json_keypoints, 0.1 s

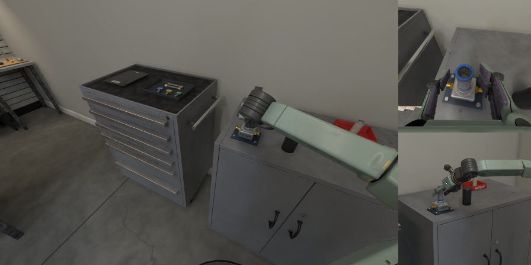R 811 1 95, 78 0 -62, 0 -100 0, 62. Camera 237 27 459, 73 24 -64, 31 -95 0
{"arm": {"points": [717.3, 1.1, 169.3, 811.4, 42.3, 94.8, 811.3, -40.1, 94.7]}}

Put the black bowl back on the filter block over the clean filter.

{"arm": {"points": [717.4, 1.1, 169.5, 811.4, 44.2, 94.9, 811.4, -42.0, 94.9]}}
